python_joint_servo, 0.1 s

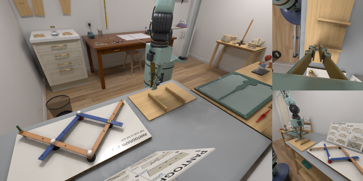R joints -1 23 132 0 24 -135, 564 14 98, 0 0 -100, 69 73 0, 14. Torso joints 37. Base. Camera 1213 64 512, -79 -19 -58, -26 97 3
arm.servo_j([-0.025, 0.404, 2.308, -0.001, 0.426, -2.356])
arm.gripper.move(0.014)
torso.move(0.037)
base.move(0.000, 0.000, 0.000)

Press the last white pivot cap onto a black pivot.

arm.servo_j([0.009, 0.413, 2.207, -0.001, 0.527, -2.391])
arm.gripper.move(0.000)
